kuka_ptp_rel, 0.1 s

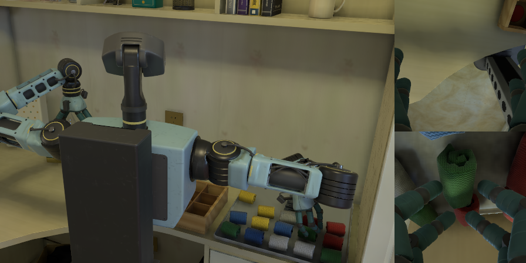R joints 104 98 -124 121 60 -91 45, 309 -501 57, -13 -40 -91, 95 -30 0, 35, tips 19 -25 130, 19 25 131, -19 13 128, -19 -13 128. L joints 128 91 -97 130 -69 114 -46, 311 341 290, 0 0 -100, 0 -100 0, 112, tips 19 66 131, 19 -66 131, -19 -66 131, -19 66 131. Torso joints 657. Base. Camera -824 -389 808, 90 23 -37, 26 -97 3

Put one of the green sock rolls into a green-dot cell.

R: PTP_REL {A1 1.10, A2 0.77, A3 2.94, A4 1.16, A5 1.58, A6 -3.52, A7 -1.21}
R: GRIP(18.9)
